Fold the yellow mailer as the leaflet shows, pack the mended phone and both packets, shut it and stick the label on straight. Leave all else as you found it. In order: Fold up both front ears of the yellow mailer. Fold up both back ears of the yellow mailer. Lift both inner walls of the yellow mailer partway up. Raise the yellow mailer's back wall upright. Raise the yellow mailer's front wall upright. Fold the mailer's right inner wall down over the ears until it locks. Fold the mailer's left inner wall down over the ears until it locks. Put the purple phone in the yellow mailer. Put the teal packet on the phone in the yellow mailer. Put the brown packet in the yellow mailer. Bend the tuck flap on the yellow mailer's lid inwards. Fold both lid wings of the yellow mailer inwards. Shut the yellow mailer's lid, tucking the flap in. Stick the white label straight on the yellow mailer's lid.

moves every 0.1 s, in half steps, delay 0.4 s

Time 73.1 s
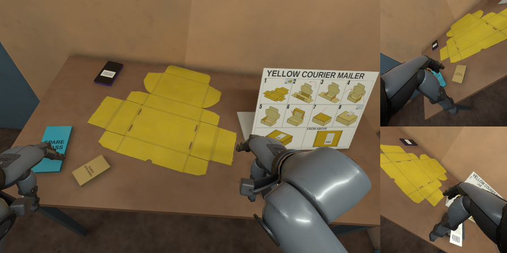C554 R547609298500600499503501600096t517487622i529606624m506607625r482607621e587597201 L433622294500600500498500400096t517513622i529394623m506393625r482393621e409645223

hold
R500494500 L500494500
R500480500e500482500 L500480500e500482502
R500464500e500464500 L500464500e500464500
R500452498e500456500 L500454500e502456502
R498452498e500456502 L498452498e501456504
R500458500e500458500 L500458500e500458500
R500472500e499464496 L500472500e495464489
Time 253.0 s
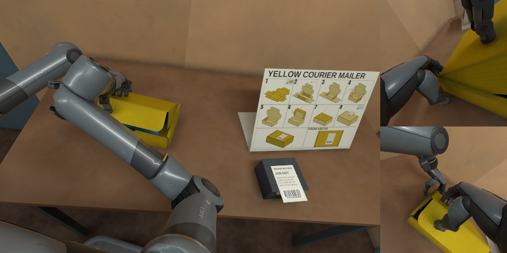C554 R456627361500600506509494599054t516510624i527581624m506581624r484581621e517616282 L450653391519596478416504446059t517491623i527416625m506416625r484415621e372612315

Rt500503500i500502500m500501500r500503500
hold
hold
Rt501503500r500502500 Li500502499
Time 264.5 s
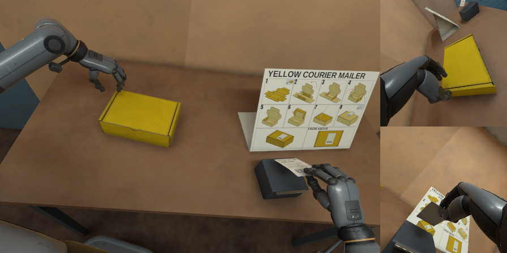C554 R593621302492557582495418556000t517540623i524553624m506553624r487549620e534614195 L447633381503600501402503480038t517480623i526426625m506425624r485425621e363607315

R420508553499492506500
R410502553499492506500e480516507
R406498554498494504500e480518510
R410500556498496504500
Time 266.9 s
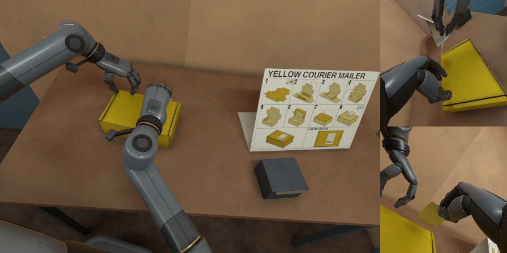C554 R488620362515563576513423562000t517540623i524553624m506553624r487549620e526630239 L459634381503600501400503493038t517481623i526426625m506425624r485425621e372606320

R497540480
R497534482498500501500
R498526484
R500514490497500500500
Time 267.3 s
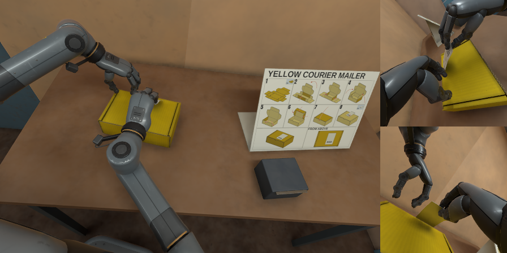C554 R480629363517557581512418556000t517540623i524553624m506553624r487549620e524631241 L459634381503600501400503493038t517481623i526426625m506425624r485425621e371606320

hold
R500500500
hold
L502500499500502500500
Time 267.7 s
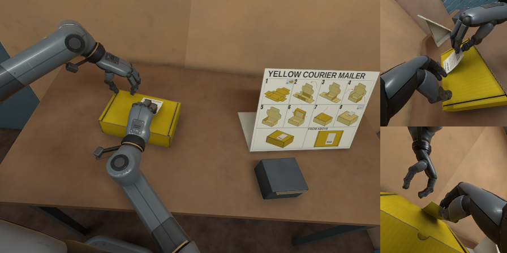C554 R479636359517557580512418556000t517540623i524553624m506553624r487549620e524631237 L459634381503600501400503493038t517481623i526426625m506425624r485425621e372606320

R498500497t502507498m500496498r500501500 L521502494500508500500
R494500492 L543504490500514500500
R494502492 L553504487500518500500
R495506494 L555504486500520500500
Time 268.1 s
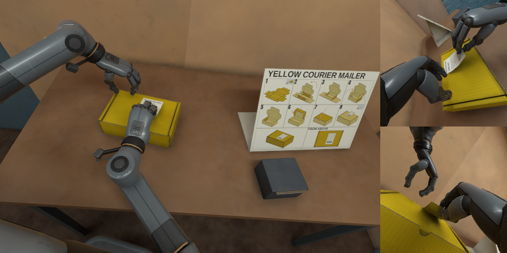C554 R479637359517558580512418557000t517540623i524553624m506553624r487549620e524631237 L459634381503600501400503493038t517481623i526426625m506425624r485425621e372606320

R496510495497500502500 L555504486500520500500
R496512495492500503500 L552506486500518500500
R498512497490500503500 L546516488500516500500
R499512498488498501500 L538528491500514500500
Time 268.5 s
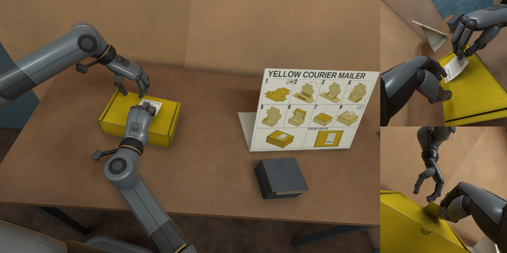C554 R478637357517558580512418557000t517540623i524553624m506553624r487550620e524631236 L468635378503600500400503504038t517481623i526426625m506425624r485425621e377605323

R500508500 L524530495500508500500
R500504500497500500500 L509524498
L500516500
L497512500
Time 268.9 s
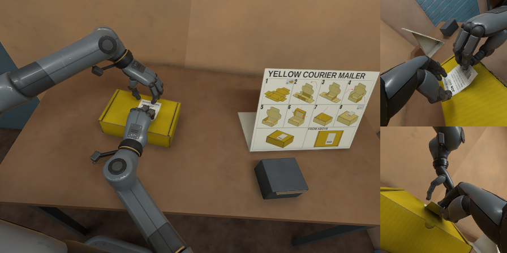C554 R478640356516563576513422561000t517540623i524553624m506553624r487550620e523632235 L479638376503600499402503518038t517481623i526426625m506425624r485425621e387603326

hold
Lt500501501
hold
L498510501
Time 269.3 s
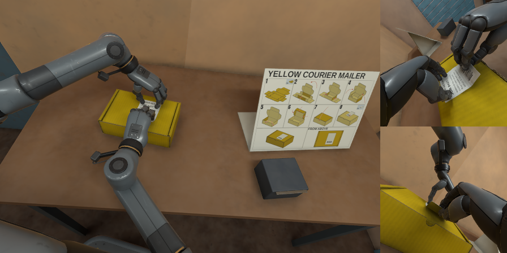C554 R478641356515564575513424563000t517540623i524553624m506553624r487550620e522632235 L481642375503600500402503520038t517480623i526426625m506425624r485425621e390604326

Lt501502501
hold
hold
R501500502
